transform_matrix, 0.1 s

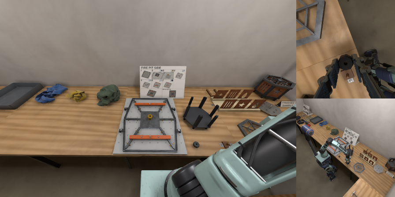R 235 -453 954, 1 -1 -100, -99 13 -1, 34. Base. Camera 3 135 1512, 73 0 -69, 0 -100 0
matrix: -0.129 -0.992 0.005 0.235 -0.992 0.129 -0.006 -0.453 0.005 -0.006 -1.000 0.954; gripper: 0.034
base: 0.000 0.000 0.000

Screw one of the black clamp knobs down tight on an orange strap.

matrix: -0.129 -0.992 0.005 0.235 -0.992 0.129 -0.005 -0.453 0.004 -0.006 -1.000 0.954; gripper: 0.025
base: -0.006 0.028 0.000
